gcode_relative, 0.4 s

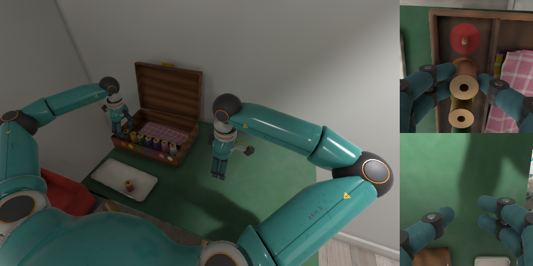R 394 -180 962, 0 0 -100, -99 14 0, 24, tips 0 -21 146, 12 20 146, -12 20 147. L 567 285 873, 0 0 -100, 99 -14 0, 21, tips 0 19 146, 12 -19 146, -12 -19 147. Base. Camera 1 -219 1479, 71 20 -68, 24 -97 -3

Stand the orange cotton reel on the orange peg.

T1 G91 G1 X0.0 Y0.0 Z0.0 A0.0 B0.0 C0.0 S23.9
T2 G91 G1 X0.0 Y0.0 Z0.0 A0.0 B0.0 C0.0 S38.5
T2 M100 (thumb) 0.0 8.2 0.1
T2 M100 (index) 0.0 -8.1 0.1
T2 M100 (middle) 0.0 -8.2 0.2
